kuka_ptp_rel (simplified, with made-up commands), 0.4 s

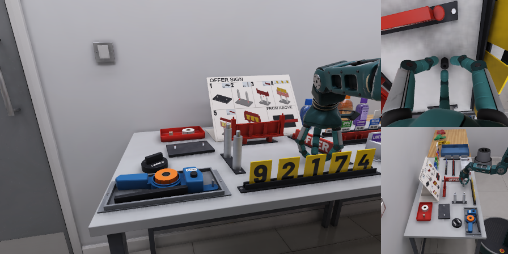R joints -10 6 83 -15 -52 -156, 479 47 28, 0 1 -100, -99 16 0, 29, tips 0 -23 152, 20 11 152, -19 11 152. Torso joints 797. Base. Camera -137 214 273, 89 36 -27, 36 -93 -3

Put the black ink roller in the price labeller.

PTP_REL {A1 -0.05, A2 0.08, A3 -0.66, A4 -0.17, A5 0.55, A6 0.26}
GRIP(20.1)
SET_thumb({thumb_x 0.0, thumb_y 5.1, thumb_z 0.0})
SET_index({index_x -3.6, index_y -1.9, index_z 0.0})
SET_middle({middle_x 5.7, middle_y -3.9, middle_z 0.0})
